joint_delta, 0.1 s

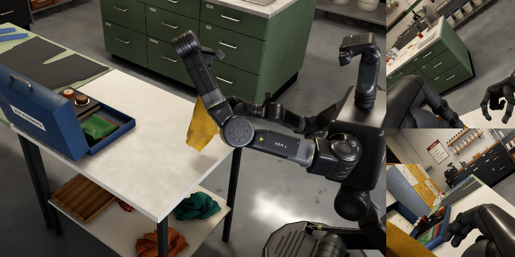R joints 40 12 -45 117 -18 -53 117, 559 54 142, 54 83 -17, 84 -51 19, 31, tips 15 24 124, 24 70 125, 6 70 125, -10 40 66, -21 39 59. L joints 110 26 -43 52 105 -105 -41, 570 167 361, 3 -21 -98, -13 97 -21, 0, tips 11 -55 119, 22 -43 123, 3 -67 126, -10 -43 56, -22 -42 51. Torso joints 180. Base. Camera 2 1226 1044, 40 -68 -61, -85 -52 3

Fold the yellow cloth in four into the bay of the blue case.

R513488500464518535504490t500505499i500498499m500497499r500500498l500499500 L500500500501500500500500t507491496i499505498m501508497r500500500l500500500 B500500500
